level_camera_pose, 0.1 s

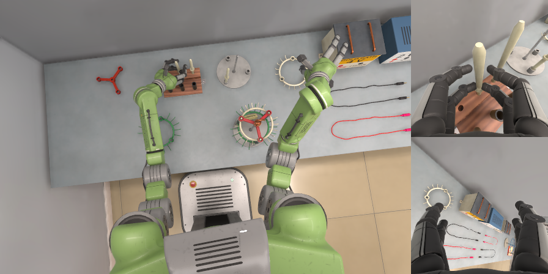R 376 948 371, 34 62 71, 53 -75 40, 126, tips 18 -74 147, 18 74 147, -18 74 147, -18 -74 147. L -138 1231 440, 46 56 69, 83 0 -55, 25, tips 18 20 147, 18 -21 147, -18 -11 144, -18 11 143. Base. Camera 1345, -2 99 11, 100 2 0
R594737343534562571553425540126t500500500i500500500m500500500r500500500 L465808360546556569583500445025t500500500i500500500m500500500r500500500 B500500500

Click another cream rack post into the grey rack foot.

Lm500517491r500484492
